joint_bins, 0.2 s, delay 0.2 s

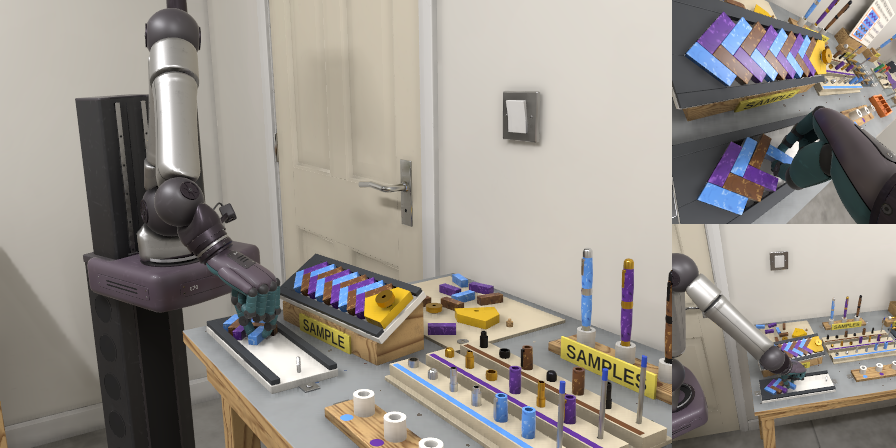R joints 19 19 -16 120 67 38 -108, 450 -136 890, 0 0 -100, 94 35 0, 4, tips 15 33 124, 16 59 126, 6 45 63, -10 42 56, -22 42 51. Torso joints 610. Base. Camera 1246 -856 1295, -64 74 -22, 76 65 -4

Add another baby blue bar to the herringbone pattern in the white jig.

128 128 128 128 128 128 128 29 128 127 128 127 129 128 128 128 128 128 128 128 128 128 128 128 128 128 128
